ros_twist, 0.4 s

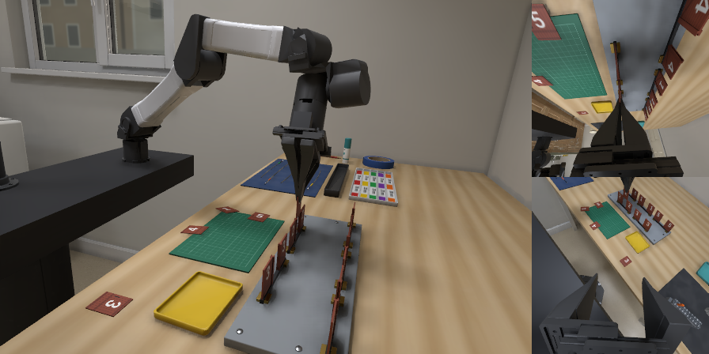R 224 -217 200, 52 48 -71, 71 -70 5, 75. L 536 84 96, -1 -51 -86, 100 -4 2, 1. Camera 604 -447 278, -23 93 -28, 97 25 6

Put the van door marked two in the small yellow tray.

right_twist: {linear: {x: 0.000, y: 0.000, z: 0.000}, angular: {x: 0.00, y: 0.00, z: 0.00}}
right_gripper: {position: 0.075}
left_twist: {linear: {x: -0.086, y: -0.187, z: 0.057}, angular: {x: 0.00, y: -0.62, z: -0.04}}
left_gripper: {position: 0.000}
